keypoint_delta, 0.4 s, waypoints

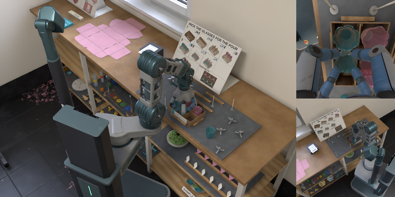R 140 1315 1247, 0 100 0, 100 0 -7, 43, tips 0 -31 157, 31 0 157, 0 31 157, -31 0 157. Base. Camera 1385, -3 70 71, 100 4 0

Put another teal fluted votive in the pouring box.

R500485500487500499511500499t500493500i507500500m500507500r493500500 B500500500
